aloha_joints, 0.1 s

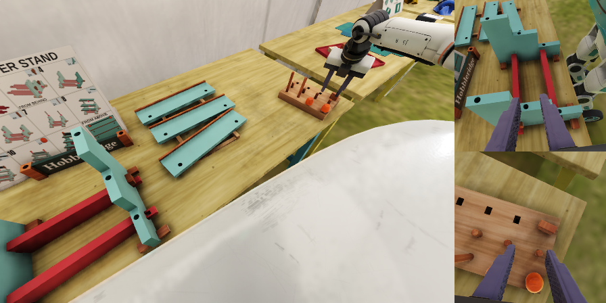R joints 106 84 -115 71 -102 70 56, 418 -720 103, 14 -31 -94, -91 -40 0, 47. L joints 111 89 -93 78 -48 106 -81, 374 451 291, 8 -68 -73, -99 -11 0, 30. Torso joints 357. Base. Head -31 55. Camera 131 -38 516, 49 -30 -82, -52 -85 0
[1.937, 1.546, -1.626, 1.358, -0.842, 1.845, -1.420, 0.24, 1.848, 1.472, -2.006, 1.237, -1.780, 1.223, 0.978, 0.37, 0.357, 0.000, 0.000, 0.000, -0.549, 0.959]

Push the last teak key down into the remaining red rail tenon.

[1.923, 1.546, -1.613, 1.359, -0.842, 1.845, -1.419, 0.24, 1.847, 1.384, -2.068, 1.020, -1.707, 1.191, 0.975, 0.37, 0.357, 0.000, 0.000, 0.000, -0.548, 0.958]
